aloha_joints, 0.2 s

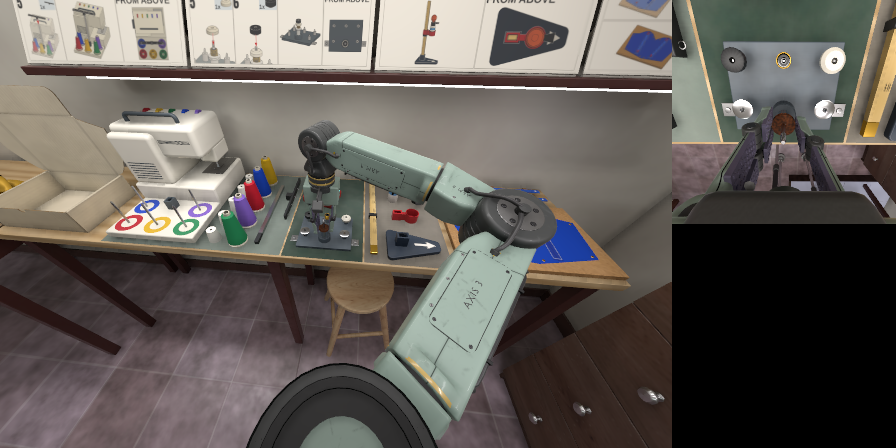R joints 47 101 -81 107 -77 95 -116, 695 64 68, 0 0 -100, -5 -100 0, 28. Torso joints 560. Camera 238 5 513, 72 4 -69, 6 -100 0
[0.818, 1.761, -1.412, 1.861, -1.344, 1.663, -2.027, 0.23, 0.560]

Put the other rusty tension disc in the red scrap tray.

[0.815, 1.781, -1.387, 1.846, -1.319, 1.684, -2.032, 0.00, 0.560]
